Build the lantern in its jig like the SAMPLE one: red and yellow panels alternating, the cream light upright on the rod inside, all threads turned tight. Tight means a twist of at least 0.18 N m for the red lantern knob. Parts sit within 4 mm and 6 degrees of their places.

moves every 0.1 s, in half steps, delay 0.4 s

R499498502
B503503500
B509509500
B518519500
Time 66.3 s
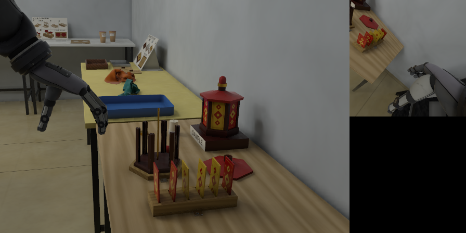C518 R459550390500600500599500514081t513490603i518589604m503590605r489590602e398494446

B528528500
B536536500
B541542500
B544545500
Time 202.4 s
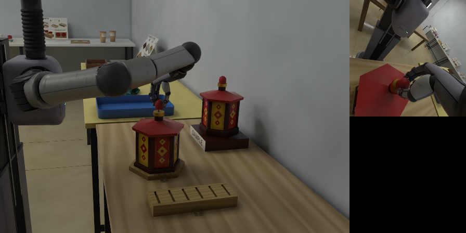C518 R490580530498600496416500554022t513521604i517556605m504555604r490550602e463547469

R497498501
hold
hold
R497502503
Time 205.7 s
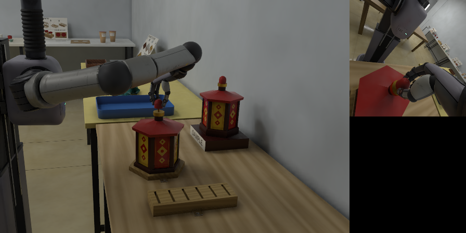C518 R489579530495600493416499554022t512521604i517556605m503556604r490550602e463546470

hold
hold
R497498501
hold
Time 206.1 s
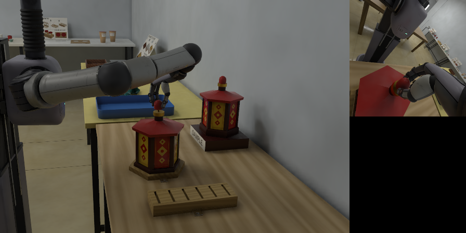C518 R489580530494600494416499554022t513521604i517556605m503555604r490550602e463547470

R497494503
R499488504
R498484506
hold
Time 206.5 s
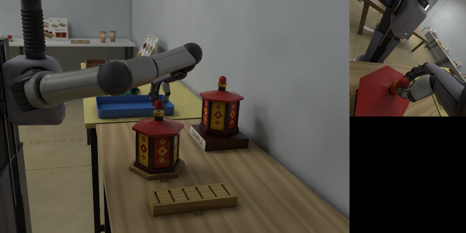C518 R489580530494600493416498554022t513521604i517557605m503555604r490550602e463547470

R499492504
hold
hold
hold
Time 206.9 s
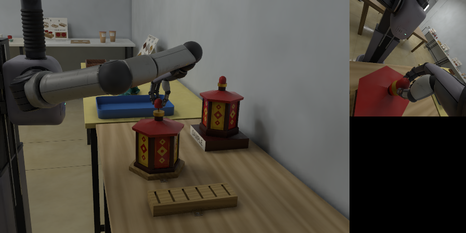C518 R489579530494600493416498554022t513521604i517557605m503555604r490550602e463546471

R499500504
R500502506497500501500
R502506507
R500510504
R500512504
R499512502
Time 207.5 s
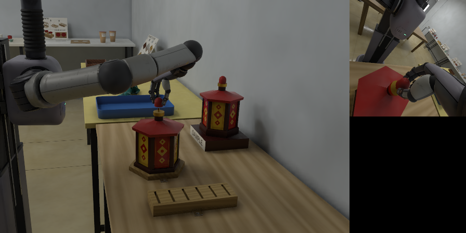C518 R489578530494600493416499554022t513521604i517557605m503555604r490550602e463546471

R497514501
R497514501
R497498501
hold
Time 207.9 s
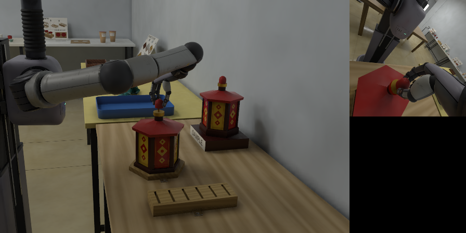C518 R490579531493599492416499554022t513521604i517557605m503555604r490550602e464546472

hold
hold
hold
hold
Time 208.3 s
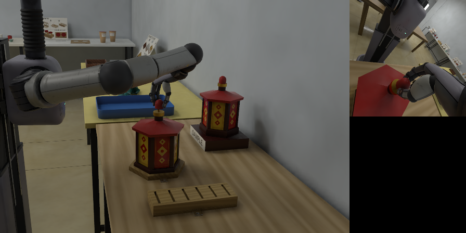C518 R490580531494600492416499554022t512521604i517556605m503555604r490550602e464546472

R495478509
R492458516
R487442534
R481438544
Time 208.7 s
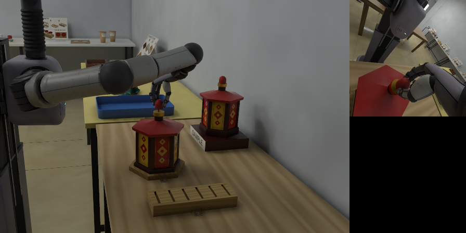C518 R490580531493599492416499554022t512521604i517556605m503555604r490550602e464546472

R482446549
R482456542
R487470529
hold
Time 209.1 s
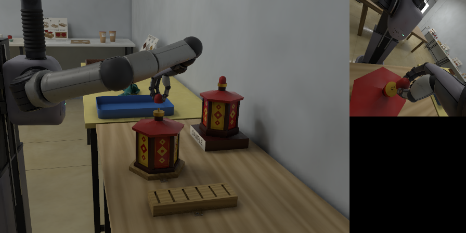C518 R489574533493599492416499554022t512521604i517556605m503556604r490550602e464544474

hold
hold
hold
R504510484
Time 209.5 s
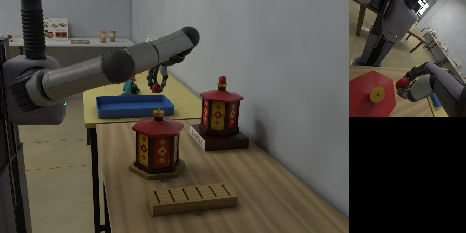C518 R487568539493599492416499554022t512521604i517556605m503556604r490550602e464540479

R509522469
R513532454502500501500
R515538450
R510540461
R507540475
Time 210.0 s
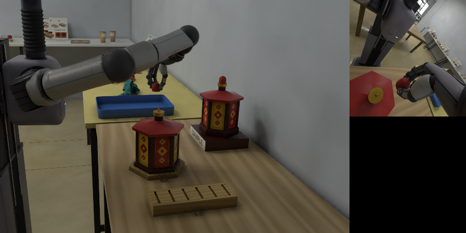C518 R486567540493599492416499554022t512521604i517556605m503556604r490550602e464540479

R502534490e501522485
R501528498
R498518499
R497510501
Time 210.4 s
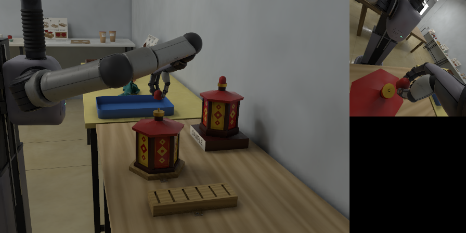C518 R489573532493600493416498554022t512521604i517556605m503556604r490550602e463543474

hold
Rt501512498i500491498m500498501
hold
hold
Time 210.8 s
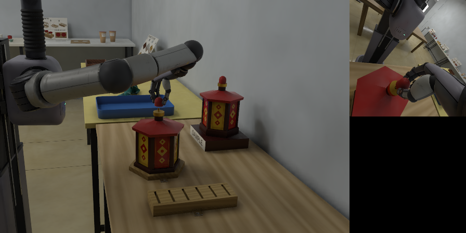C518 R490578531493600493416498554022t512521604i517556605m503556604r490550602e463546472

hold
R498502499
R498506499
R498510499m500497498
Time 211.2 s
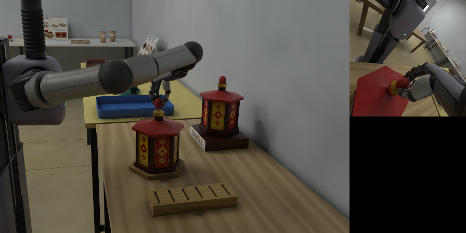C518 R489579531493600493416498554022t512521604i518557605m503556605r490550602e463546472

R497510501
R499512502
R499512502
R499512502
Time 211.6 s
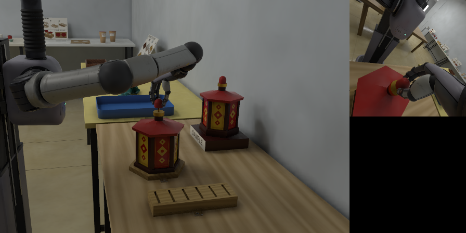C518 R489579531493600493416498554022t512521605i518557605m503556606r490550602e463546471

R497510501
hold
hold
R499498502
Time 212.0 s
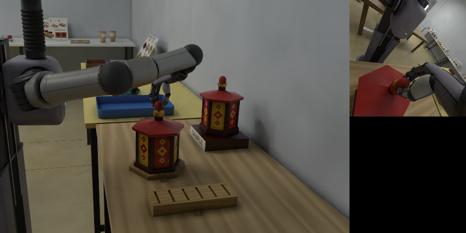C518 R490581530493600493416498554022t512521605i518557605m503556605r490550602e463547471

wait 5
R499500502500548500500t501512497i499489497
R499502502500598500500t501513496m501496499
R500500500501638498500t501514496
R498500499500656500500e424490379
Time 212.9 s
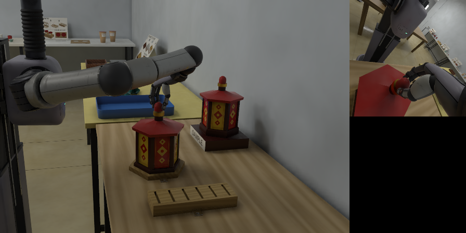C518 R490582530493600493416498554022t512522605i518557606m503556605r490550602e463547471

R500500500502662501500
R498500499504662500500m500496499
R497500501504656500500
R497500503505650498500e423432460
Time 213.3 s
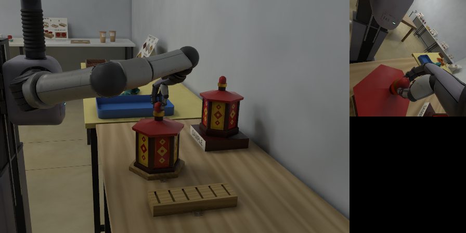C518 R490582530492600495442499581022t512522604i518557605m504556605r490550602e459546462

R497500503505640498500e431402495
R497500503505634498500
R497500501504630500500e454380553
R497500501503634499500t504514497
